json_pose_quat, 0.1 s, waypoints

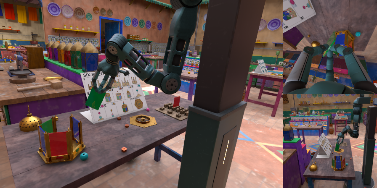R 335 234 249, 31 28 -91, -72 69 -3, 1, tips 0 -12 152, 6 4 152, -6 3 151. Base. Camera -350 598 466, 70 -65 -29, -66 -75 6
{"arm": {"position": [0.335, 0.234, 0.249], "rotation": [0.201, -0.388, 0.897, 0.068], "gripper": 0.001, "thumb": [0.000, -0.012, 0.152], "index": [0.006, 0.004, 0.152], "middle": [-0.006, 0.003, 0.151]}, "base": [0.000, 0.000, 0.000]}

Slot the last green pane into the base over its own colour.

{"arm": {"position": [0.334, 0.238, 0.249], "rotation": [0.196, -0.402, 0.892, 0.066], "gripper": 0.000, "thumb": [0.000, 0.002, 0.145], "index": [-0.009, -0.005, 0.141], "middle": [0.009, -0.005, 0.141]}}
